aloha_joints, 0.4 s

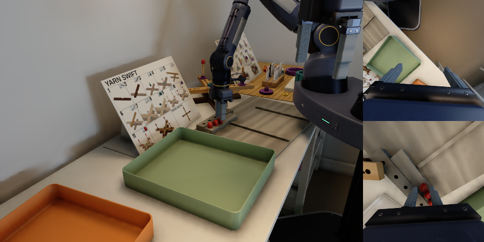R joints 11 47 6 108 -48 33 26, 440 -223 63, 0 0 -100, -16 99 0, 32. L joints 3 8 0 87 -20 84 -1, 419 325 404, 0 0 -100, 0 100 0, 110. Torso joints 595. Base. Camera 749 803 540, -13 -90 -42, -99 16 -3
[0.057, 0.139, 0.004, 1.520, -0.351, 1.470, -0.020, 1.00, 0.195, 0.813, 0.111, 1.878, -0.846, 0.582, 0.462, 0.29, 0.595, 0.000, 0.000, 0.000]

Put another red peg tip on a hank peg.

[0.057, 0.138, 0.004, 1.521, -0.351, 1.469, -0.020, 1.00, 0.186, 0.860, 0.083, 1.872, -0.896, 0.538, 0.509, 0.29, 0.595, 0.000, 0.000, 0.000]
